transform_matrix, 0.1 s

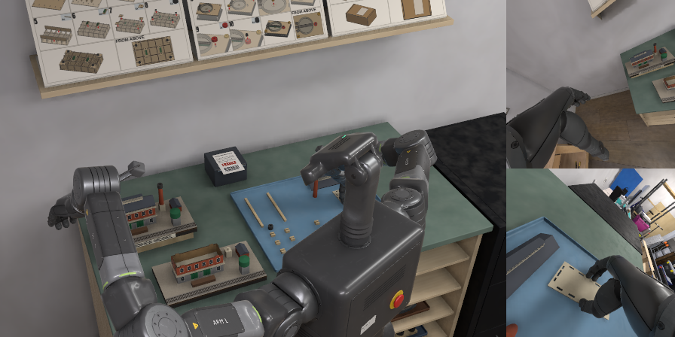R 399 -581 22, 0 0 -100, -36 -93 0, 43, tips 15 18 124, 24 75 125, 6 78 125, -9 41 59, -21 41 53. L 381 395 501, 0 0 -100, -100 0 0, 96, tips 15 12 123, 21 -106 124, 4 -106 125, -13 -107 122, -28 -104 102. Base. Camera -587 888 1454, 56 -57 -60, -71 -71 1
right matrix: 0.933 -0.359 0.004 0.399 -0.359 -0.934 -0.002 -0.581 0.005 0.001 -1.000 0.022; gripper: 0.043; thumb: 0.015 0.018 0.124; index: 0.024 0.075 0.125; middle: 0.006 0.078 0.125; ring: -0.009 0.041 0.059; little: -0.021 0.041 0.053
left matrix: 0.001 -1.000 -0.003 0.381 -1.000 -0.001 -0.002 0.395 0.002 0.003 -1.000 0.501; gripper: 0.096; thumb: 0.015 0.012 0.123; index: 0.021 -0.106 0.124; middle: 0.004 -0.106 0.125; ring: -0.013 -0.107 0.122; little: -0.028 -0.104 0.102
base: 0.000 0.000 0.000

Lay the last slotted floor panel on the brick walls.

right matrix: 0.934 -0.358 0.004 0.398 -0.358 -0.934 0.000 -0.581 0.004 -0.002 -1.000 0.029; gripper: 0.028; thumb: 0.016 0.031 0.122; index: 0.024 0.071 0.125; middle: 0.006 0.071 0.124; ring: -0.010 0.042 0.057; little: -0.021 0.042 0.051
left matrix: 0.001 -1.000 -0.003 0.382 -1.000 -0.001 -0.002 0.394 0.002 0.003 -1.000 0.501
